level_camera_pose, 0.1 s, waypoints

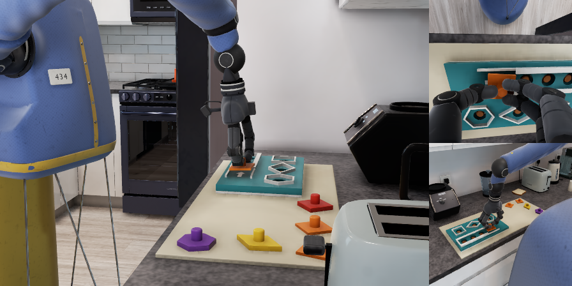R 69 312 1324, 13 99 6, 23 -9 97, 7, tips 0 -16 158, 15 12 159, -15 14 160. Camera 370, 0 19 98, 100 0 0
R517578581513599506523491597007t500500500i500500500m500500500

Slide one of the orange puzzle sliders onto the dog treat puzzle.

R517579581514599507515491598000t500503499i500497498m500495497
